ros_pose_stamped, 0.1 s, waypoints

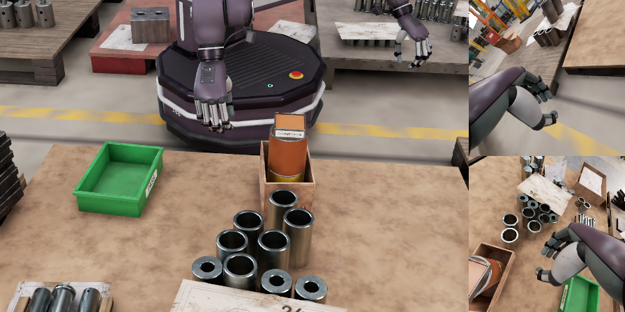R 491 -464 304, -3 33 -94, 62 -74 -27, 30, tips 15 20 139, 21 64 140, 4 66 140, -12 67 136, -27 70 121. L 470 299 220, 0 0 -100, -100 0 0, 28, tips 15 -21 139, 21 -63 139, 4 -65 140, -12 -67 136, -28 -70 121. Camera 1351 -1186 969, -62 54 -57, 65 76 1
right_pose: {position: {x: 0.4907, y: -0.4636, z: 0.3038}, orientation: {x: -0.931, y: -0.325, z: -0.042, w: 0.160}}
right_gripper: {position: 0.0297}
right_thumb: {thumb_x: 0.0154, thumb_y: 0.0201, thumb_z: 0.1392}
right_index: {index_x: 0.0209, index_y: 0.0640, index_z: 0.1400}
right_middle: {middle_x: 0.0041, middle_y: 0.0656, middle_z: 0.1401}
right_ring: {ring_x: -0.0125, ring_y: 0.0673, ring_z: 0.1360}
right_little: {little_x: -0.0273, little_y: 0.0698, little_z: 0.1208}
left_pose: {position: {x: 0.4699, y: 0.2995, z: 0.2203}, orientation: {x: 0.707, y: -0.707, z: -0.001, w: 0.000}}
left_gripper: {position: 0.0279}
left_thumb: {thumb_x: 0.0152, thumb_y: -0.0214, thumb_z: 0.1386}
left_index: {index_x: 0.0209, index_y: -0.0634, index_z: 0.1394}
left_middle: {middle_x: 0.0042, middle_y: -0.0651, middle_z: 0.1401}
left_ring: {ring_x: -0.0125, ring_y: -0.0673, ring_z: 0.1360}
left_little: {little_x: -0.0275, little_y: -0.0696, little_z: 0.1208}

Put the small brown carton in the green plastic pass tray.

right_pose: {position: {x: 0.4946, y: -0.4564, z: 0.3047}, orientation: {x: -0.948, y: -0.259, z: -0.043, w: 0.179}}
right_gripper: {position: 0.0339}
right_thumb: {thumb_x: 0.0154, thumb_y: 0.0173, thumb_z: 0.1396}
right_index: {index_x: 0.0209, index_y: 0.0661, index_z: 0.1402}
right_middle: {middle_x: 0.0041, middle_y: 0.0669, middle_z: 0.1402}
right_little: {little_x: -0.0273, little_y: 0.0702, little_z: 0.1208}
left_pose: {position: {x: 0.4699, y: 0.2989, z: 0.2201}, orientation: {x: 0.707, y: -0.707, z: -0.001, w: 0.000}}
left_gripper: {position: 0.0336}
left_thumb: {thumb_x: 0.0152, thumb_y: -0.0174, thumb_z: 0.1396}
left_index: {index_x: 0.0209, index_y: -0.0662, index_z: 0.1402}
left_middle: {middle_x: 0.0041, middle_y: -0.0663, middle_z: 0.1411}
left_little: {little_x: -0.0275, little_y: -0.0700, little_z: 0.1208}
